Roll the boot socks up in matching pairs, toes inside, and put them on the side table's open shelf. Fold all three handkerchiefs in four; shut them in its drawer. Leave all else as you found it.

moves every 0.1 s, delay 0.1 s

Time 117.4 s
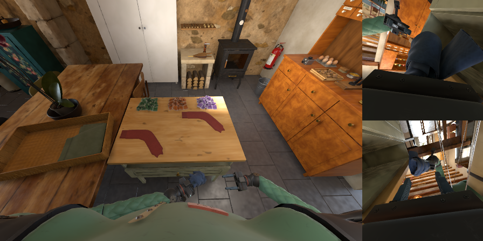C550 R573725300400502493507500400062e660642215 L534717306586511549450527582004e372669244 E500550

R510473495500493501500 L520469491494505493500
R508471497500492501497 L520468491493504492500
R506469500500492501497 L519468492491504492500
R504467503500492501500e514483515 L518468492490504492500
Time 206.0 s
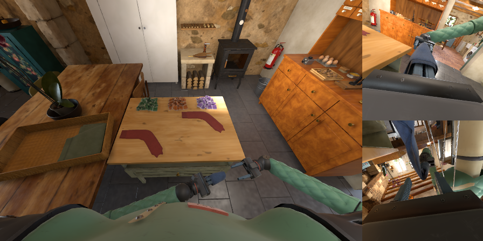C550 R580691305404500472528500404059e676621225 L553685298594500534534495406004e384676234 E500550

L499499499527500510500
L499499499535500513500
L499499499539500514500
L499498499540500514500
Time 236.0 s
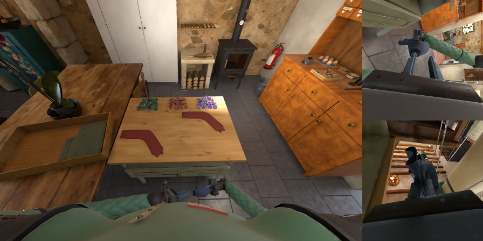C550 R538753295410464476509538408013e614677232 L511734288590535524543423453031e354655246 E500550

hold
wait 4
R501499500
hold
hold
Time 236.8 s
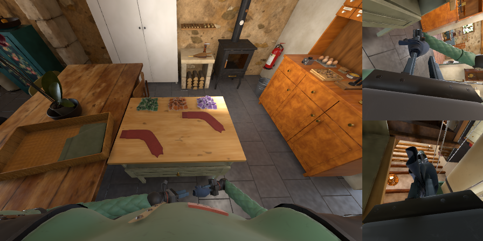C550 R539753295410464476509539409013e614677232 L511734288590535524543423453031e354655246 E500550

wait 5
R498499500500501499500 L499496499
R495498502500503498500e504498497 L497492499
R491497503501506496500 L493485500
R487497505501509494500 L490478500501500499503
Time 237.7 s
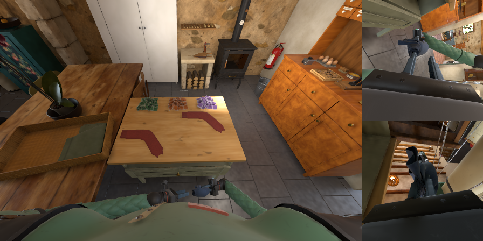C550 R537753296409466478507539408013e615676230 L510732288590535524543423453031e352654245 E500550

R483497506501511492500 L487473500
R481496507501513491500 L486470501500500500504
R480496508500514491500 L485468501
R480496508500514491500 L486468501
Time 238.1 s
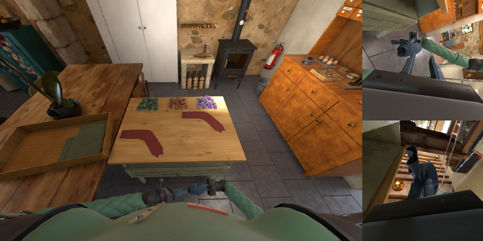C550 R530752299403476491499539408013e617675222 L505722288590535524543423452035e346649243 E500550

R480496508500514491500 L486468500
R481496508501514490500 L485468501500500500504
R481496509500514491500 L486469501
R480497510500514492500e492499477 L487471501
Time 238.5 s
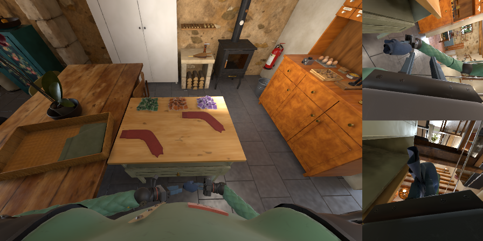C550 R522751302401490510486540410013e616674211 L498708289590536524543423452039e339641240 E500550

R479498511499515492500e488500478 L489473502
R479498512498516493500e483501477 L490475503500500499504
R479499513498516494500 L491478504
R478500514498517494500 L493479504
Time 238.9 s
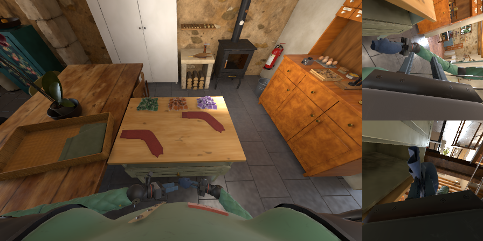C550 R512750309406503534470541414013e609674199 L493696291591535524542423453043e331632240 E500550

R477500515497517494500 L493480504
R478500515497517495500 L493481504501500500505
R478500515497518495500 L493482503
R479501514497517495500 L494482503
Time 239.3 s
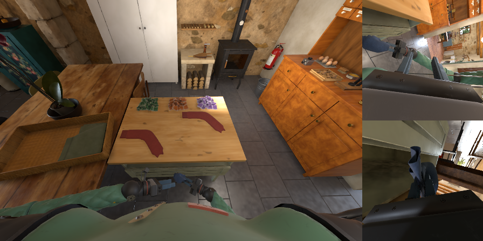C550 R504751315415511552456541420013e600676193 L490689293591535524542423452048e329628240 E500550

R482500513498515495500 L495484504
R485500511498513496500 L496486503
R489500506498510498500 L498490502
R494499504499506499500 L500494500500500500503
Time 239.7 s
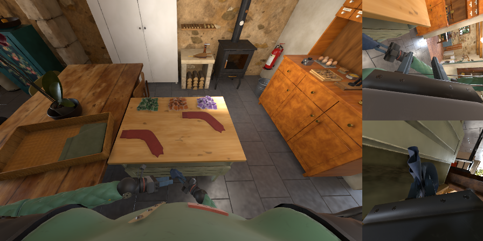C550 R496751320430519569442541430013e584677186 L487682295591535524542423452048e326623241 E500550

L501496500
L501498499
hold
hold
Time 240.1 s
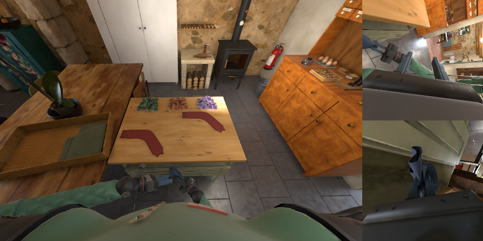C550 R494752322434521572439541432013e580677185 L487681295591535524542423452051e326622241 E500550

R500499499501501500500
hold
hold
hold
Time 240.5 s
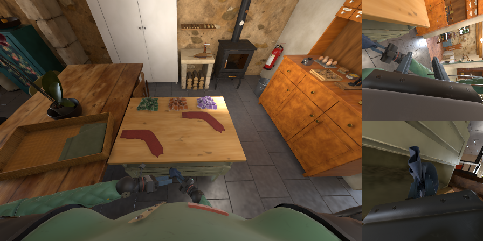C550 R494752321434521572439542433013e578677184 L487681295591535524542423452051e326622241 E500550

hold
hold
hold
L502498499
hold
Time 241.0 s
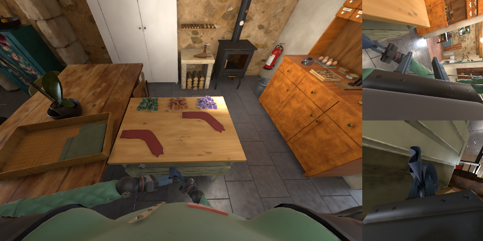C550 R494752321434521572439542433013e578677184 L487681295591535524542423452051e326622241 E500550

L502499499
hold
hold
R501498502
R501499505
